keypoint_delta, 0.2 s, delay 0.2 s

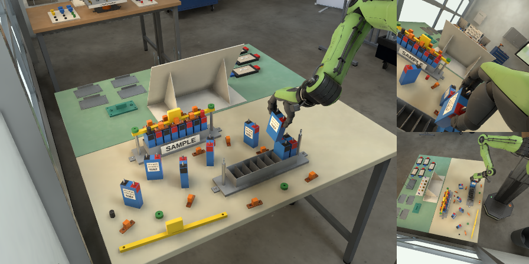R 229 646 922, -9 98 20, -44 -21 87, 50, tips 14 14 124, 23 79 125, 6 79 125, -10 43 56. Base. Camera 879, -3 60 80, 100 4 0

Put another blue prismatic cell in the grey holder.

R498571527507494485519515461t502532492i499483497m500483496r500500500 B500500500
